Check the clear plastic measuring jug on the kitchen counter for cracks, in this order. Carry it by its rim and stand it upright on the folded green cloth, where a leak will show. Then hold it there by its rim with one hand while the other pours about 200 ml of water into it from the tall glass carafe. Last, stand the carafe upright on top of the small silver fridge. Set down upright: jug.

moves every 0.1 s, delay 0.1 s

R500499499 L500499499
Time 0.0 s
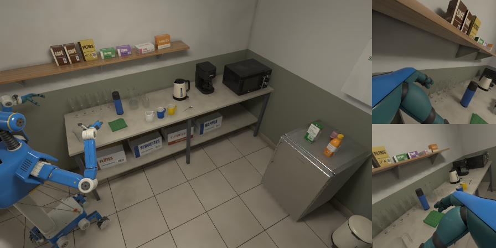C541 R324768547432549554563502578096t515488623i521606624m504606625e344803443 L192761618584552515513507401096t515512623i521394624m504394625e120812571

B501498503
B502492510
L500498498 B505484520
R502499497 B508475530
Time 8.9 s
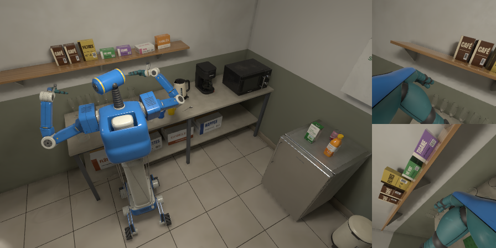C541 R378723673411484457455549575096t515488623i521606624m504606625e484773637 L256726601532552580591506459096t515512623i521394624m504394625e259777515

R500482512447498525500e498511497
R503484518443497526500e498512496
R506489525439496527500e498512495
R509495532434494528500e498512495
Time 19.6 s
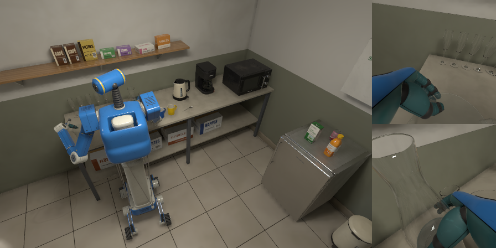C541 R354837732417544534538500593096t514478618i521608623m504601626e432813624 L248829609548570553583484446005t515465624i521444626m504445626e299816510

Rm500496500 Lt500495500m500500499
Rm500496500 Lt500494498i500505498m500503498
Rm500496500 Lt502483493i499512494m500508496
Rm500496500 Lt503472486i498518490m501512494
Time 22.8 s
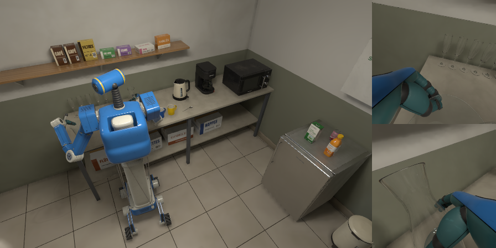C541 R354830731417544534538500593096t516482620i521612621m504612622e433814624 L248818609552569551582478447000t514461624i520450625m504447625e291813512

R500518500e495500499
R500512500e496500500
R501505499500500501500e498499501
Re499500500
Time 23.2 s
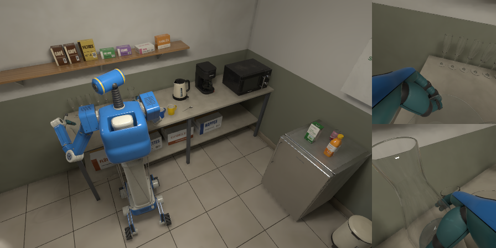C541 R354837731417544534538500593096t516482620i521612621m504612622e432814624 L248818609552569551582478447000t514461624i520450625m504447625e291813512

Rt499500500
R501499500
R501499500 L501498499
Ri500495503m500496503 Lt506469484i499518491
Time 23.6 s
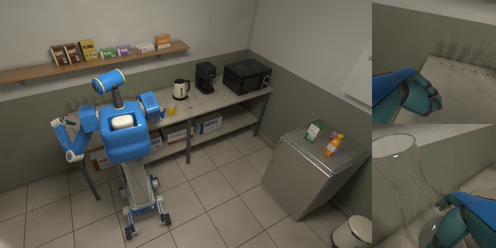C541 R354837731417544534538500593096t515482620i521612621m504612622e432814624 L248818609552569551582478447000t514461624i520450625m504447625e291813512

hold
Ri500493503m500495503
Ri500498501m500494501
Rm500494501
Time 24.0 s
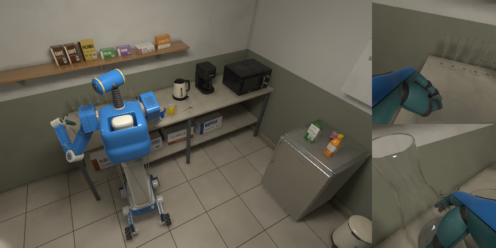C541 R354837732417544534538500592096t515482620i521609623m504608625e432814624 L248818609552569551582478447000t514461624i521450625m504447626e291813511

hold
Rm500494500
hold
Rm500495500
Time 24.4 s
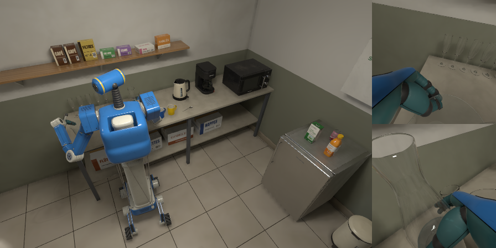C541 R354837732417544534538500593096t515481620i521610622m504600625e432814624 L248818609552569551582478447000t514461624i521450625m504447626e291813511

Rm500495500
Rm500495500
Rt501502501i500495502m501500500
Rt501513504i500488504m500496500
Rt501526505i499480505m500492500
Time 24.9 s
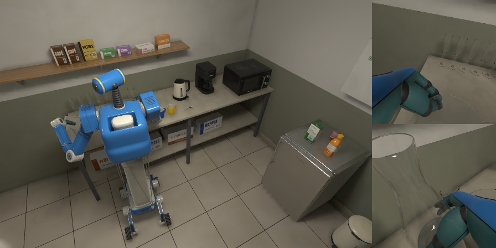C541 R354837732417544534538500593096t515484621i521607624m504597625e432814624 L248818609552569551582478447000t514461624i521450625m504447626e291813511

Rt500533505i499476505m500487500
Rt500528503m500486500
Lt506469484i498517491m501513493
Ri500483504
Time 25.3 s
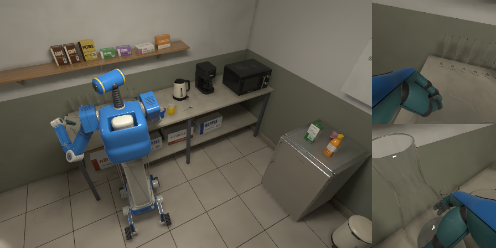C541 R354837732417544534538500593093t515490622i521601625m504596625e432814624 L248818609552569551582478447000t514461624i521450625m503448625e291813511

hold
hold
R500494499
R500490499
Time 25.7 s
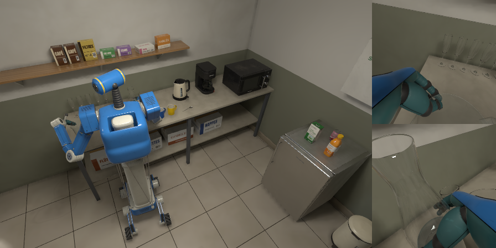C541 R354837731417544534538501593096t515490623i521605624m504596626e432814624 L248818609552569551582478447000t514461624i521449625m501449625e291813511

R500486499t499525502
R501483498
R502481497
R503483496t503525503
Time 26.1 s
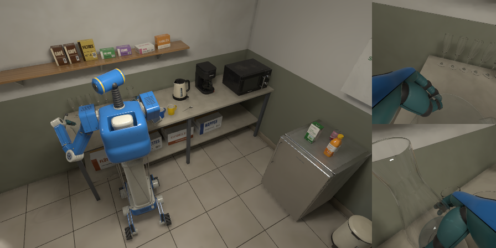C541 R354834732417544534538501592096t512490623i521606624m503597625e433814624 L247818609552569550582477447000t514461624i521449625m501448625e291813511

R504486497
hold
R502494499
Rt504526503
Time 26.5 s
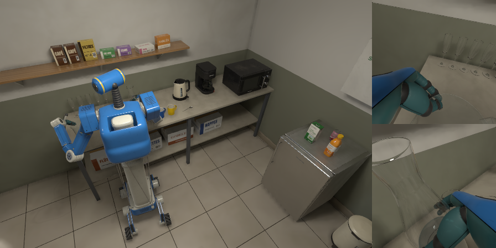C541 R354831731417544534538501592096t512489623i521606624m503597625e434814624 L248818609552569550582478447000t514461624i521449625m501448625e291813511

hold
hold
hold
R503494497
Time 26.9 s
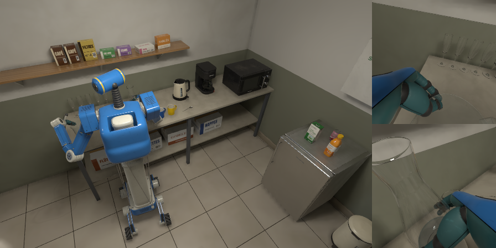C541 R354831731417544534538500593096t513489623i521606624m503597625e434814624 L248818609552569550582478447000t514461624i521449625m501448625e291813511

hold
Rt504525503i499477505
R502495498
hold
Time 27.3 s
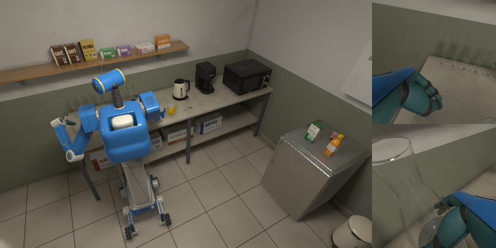C541 R354831731417544534538500593096t514489623i520605624m503597625e434814624 L248818609552569550582478447000t514461624i521449625m501448625e291813511

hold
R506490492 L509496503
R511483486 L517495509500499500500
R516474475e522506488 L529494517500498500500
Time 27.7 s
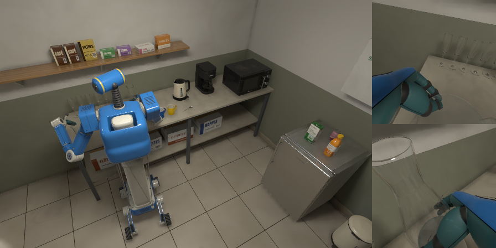C541 R356829729417544534538500592096t514489623i520605624m503597625e436815622 L250818611552569551582477447000t515461624i521449625m501449625e292813512

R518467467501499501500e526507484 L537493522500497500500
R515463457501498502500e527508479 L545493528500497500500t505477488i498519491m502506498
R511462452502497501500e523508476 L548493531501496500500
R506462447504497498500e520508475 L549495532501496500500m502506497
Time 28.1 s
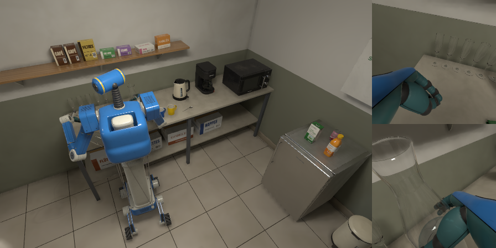C541 R361817715416542533537500593096t514489623i520605624m503597625e446818614 L265816622549569553584477451000t514454621i521450625m504454623e296817518

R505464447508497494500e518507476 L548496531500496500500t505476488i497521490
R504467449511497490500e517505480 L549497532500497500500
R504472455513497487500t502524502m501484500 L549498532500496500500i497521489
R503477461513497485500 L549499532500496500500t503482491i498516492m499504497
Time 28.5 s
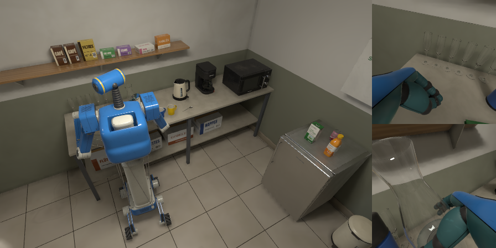C541 R363806697420547536533484593096t515489623i520605624m503597626e452820606 L283815635547569555587477455000t515454622i522450625m505454624e302822528

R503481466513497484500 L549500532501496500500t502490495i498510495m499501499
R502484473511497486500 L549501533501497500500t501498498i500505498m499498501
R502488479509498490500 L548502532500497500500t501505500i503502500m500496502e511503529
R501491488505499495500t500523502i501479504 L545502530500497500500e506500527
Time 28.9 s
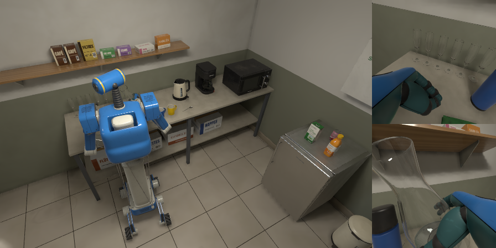C541 R364801688427554541526467591096t515490623i520605624m503597626e455820603 L299816646544569558588478459000t514455622i521449626m504453624e308825537

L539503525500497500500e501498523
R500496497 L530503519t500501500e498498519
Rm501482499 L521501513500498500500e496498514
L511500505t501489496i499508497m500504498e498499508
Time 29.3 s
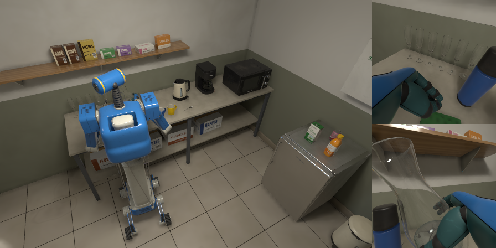C541 R364801686428555542525464590094t515491623i520603625m503598626e456820602 L313818657542569559590478463000t514459622i522450626m503450625e309824548

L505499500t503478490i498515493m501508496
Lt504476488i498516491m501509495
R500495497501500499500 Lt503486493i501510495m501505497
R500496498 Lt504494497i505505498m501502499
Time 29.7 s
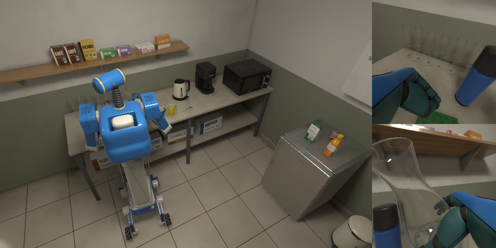C541 R364801686428555542525464590094t515491623i521603625m503598626e456820602 L314818658541569559590477463000t511455620i519451625m502451625e309824549

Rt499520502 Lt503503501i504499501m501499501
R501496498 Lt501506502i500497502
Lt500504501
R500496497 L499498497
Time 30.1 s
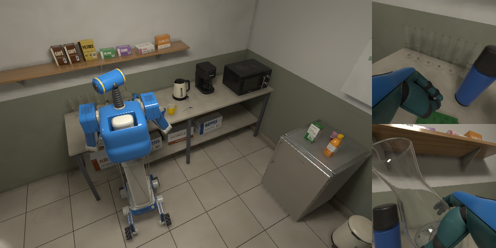C541 R364801686428555542524463590094t514491623i521602625m503598626e456820602 L314818658542569559590477463000t514459622i523449626m503450626e309824549

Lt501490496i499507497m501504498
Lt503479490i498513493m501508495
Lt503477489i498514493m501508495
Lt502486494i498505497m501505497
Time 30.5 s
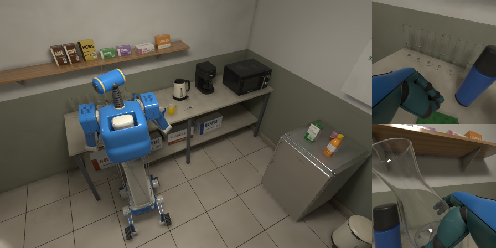C541 R364801686428555542524463590094t514491623i521602625m503598626e456820602 L314818658542569559590477463000t512455620i522458623m503451625e309824548

Lt502496498i500497501m501502499
Lt502504501i504493503m501500500 B497500500
Lt501507501i502492503 B487500502
Lt500506501 B472500504
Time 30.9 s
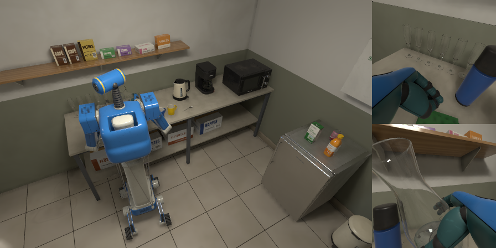C541 R364801686428555542524463590094t514491623i521602625m503598626e456820602 L314818657542569559590477463000t512455620i523454624m504449625e309824548

B458501506
Lt500497499i499503499m500502499 B447501508
L502494491t501485494i498512495m500506497 B441501509
Rt501519502m501481500 L500497495501500500500t499508502i499498501m500499501 B437501509
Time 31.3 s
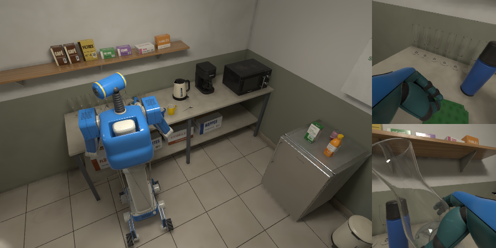C541 R368801664427555541522463590094t513491623i521602625m503598626e462820583 L319818635540569560591477465000t513457620i523452625m504451625e317824526

L500499499t499509503m500498501 B438501508
Li499494502 B444501508
Li499499500 B454501507
Lt501501501 B466501505
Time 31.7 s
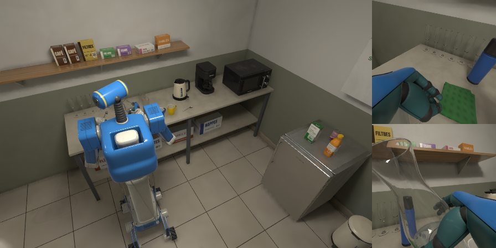C541 R373800642426555539520463591094t514491623i521602625m503598627e469820563 L325818611539569561592478467002t512465623i523448626m504449626e325824502

Lt502502500i499502499m500501499 B480501503
Lt503490496i498510496m501505497
Lt504478491i498517492m501509495
Lt504473489i498518491m501510495
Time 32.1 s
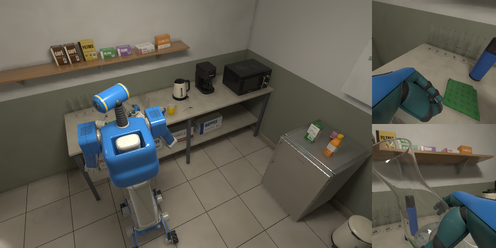C541 R374801637426555539520463591094t514491623i521602625m503598627e470820559 L326818606538569561592478468000t513461621i520454624m504453623e326824497

Lt504481492i499514493m501506497
Lt503489496i502509496m501503499
Lt501505503i503495502m500496502
Li501494502m499496502
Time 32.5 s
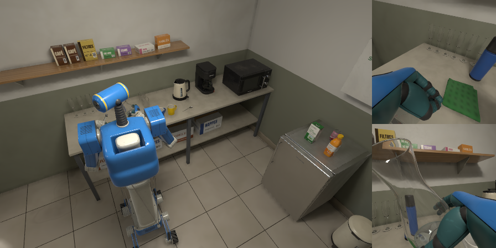C541 R374801638426555539520463591094t514491623i521602625m503598627e470820559 L326818607539569561592478468000t514460621i523453624m505452624e326824497

hold
Lt500500501i499498501
Lt501498500
Lt501497500i499501500
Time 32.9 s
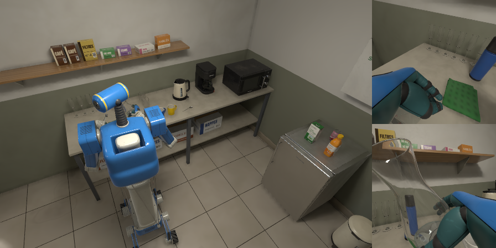C541 R374801638426555538520463591094t514491623i521602625m503598627e470820559 L326818607539569561592477468000t514463624i522447626m504449626e326824497

L501498496501501502500t501511500i499486499m500485500
L502499495502502506500t501517500i500481500m500478501
L504500493504504511500m500482500
L505500491505505515500t500508500i500490499
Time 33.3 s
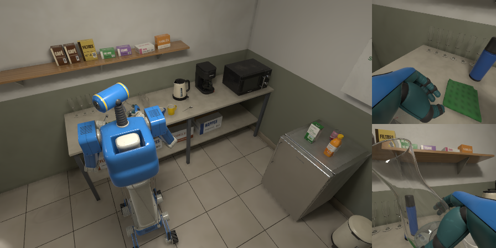C541 R374801638426555539520463591094t514491623i521602625m503598627e470820559 L326819606535570562592485465029t515475624i522432626m504431626e326824495

L506500490506506518500i499497499
R501496497 L506501489507507519500
L506501489507507519500
L506501489506507518500
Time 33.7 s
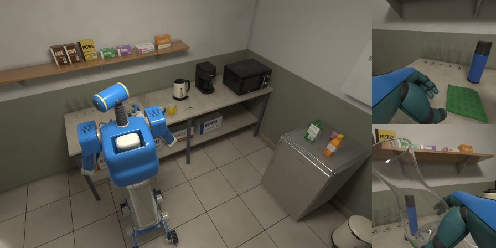C541 R374801638426555539520463591094t514491623i521602625m503598627e470820559 L328819603523572565590510457035t515478624i521429625m504428626e323824486

L506501490506506518500e491496479
L506502490507506519500
L506502489507507519500
L506502489506507518500
